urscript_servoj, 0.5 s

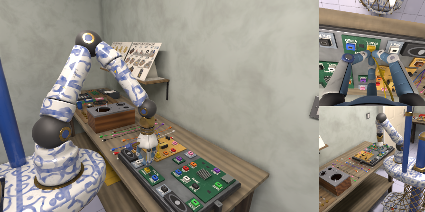R joints -36 31 -58 132 45 39 -123, 381 -80 95, 0 1 -100, 39 92 1, 4, tips 0 -12 147, 8 4 147, -8 4 147. Torso joints 564. Base. Camera 17 -637 588, 57 75 -33, 80 -60 2
servoj([-0.6320, 0.5485, -1.0175, 2.3102, 0.7936, 0.6838, -2.1472])
rq_move(248)
set_thumb([0.000, -0.012, 0.147])
set_index([0.008, 0.004, 0.147])
set_middle([-0.008, 0.004, 0.147])
set_torso([0.564])
set_base([0.000, 0.000, 0.0000])

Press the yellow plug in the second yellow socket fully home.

servoj([-0.5942, 0.5701, -0.9754, 2.3101, 0.8271, 0.6630, -2.1757])
rq_move(255)
set_index([0.001, 0.003, 0.144])
set_middle([-0.005, 0.003, 0.146])
